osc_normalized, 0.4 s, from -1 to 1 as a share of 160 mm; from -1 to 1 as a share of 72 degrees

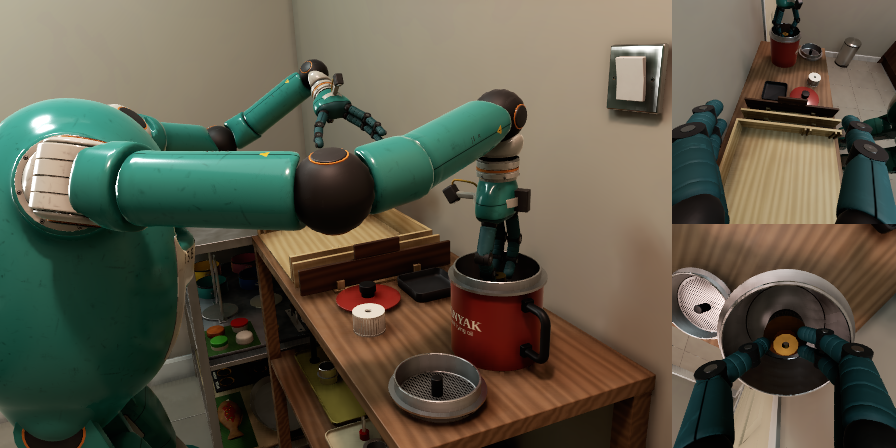R 596 -279 130, 0 -1 -100, 76 65 -1, 30, tips 0 -24 145, 12 23 146, -12 23 146. L 520 216 272, 12 -82 -56, -99 -16 2, 126, tips 0 75 145, 12 -74 147, -12 -74 147. Camera 188 -981 479, 22 93 -31, 96 -25 -7

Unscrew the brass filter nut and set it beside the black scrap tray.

[-0.001, 0.009, 0.000, 0.001, -0.006, -0.661, 0.52, 0.000, 0.000, 0.000, 0.000, 0.000, 0.000, 0.000, 0.000, 0.000, 0.000, 0.000, 0.000, 0.000, 0.000, 0.000, -1.00, 0.000, 0.000, 0.000, 0.000, 0.000, 0.000, 0.000, 0.000, 0.000]
